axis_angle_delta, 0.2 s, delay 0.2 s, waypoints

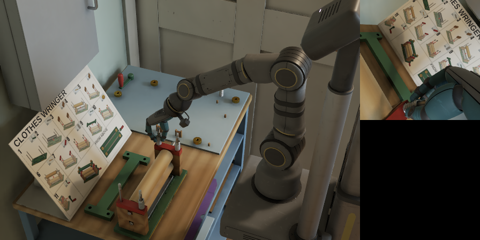R 435 18 150, -3 -2 -100, 97 24 -4, 9, tips 13 27 105, 18 48 105, 4 49 106. Base. Camera -86 1102 1249, 29 -70 -65, -93 -38 -1

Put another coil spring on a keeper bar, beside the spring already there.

position: 0.0 0.0 -0.2; rotation: 0.27 -0.90 -0.35 0.4; gripper: 0.7; thumb: 0.0 -0.1 0.0; index: 0.0 -0.1 0.0; middle: 0.0 0.0 0.1
base: 0.0 0.1 0.0
